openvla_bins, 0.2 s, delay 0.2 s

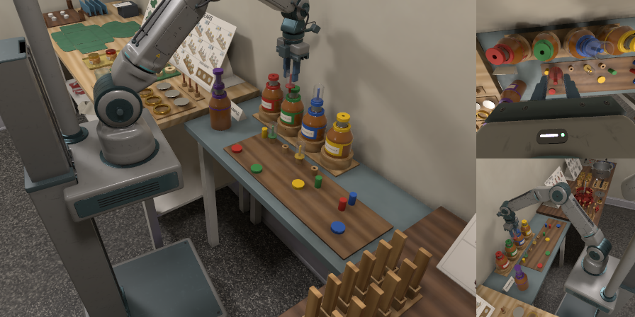R 179 -281 1264, 3 79 61, 56 49 -67, 33. Base. Camera 816, -2 -79 -61

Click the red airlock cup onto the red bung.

117 99 150 128 128 128 1 128 128 128
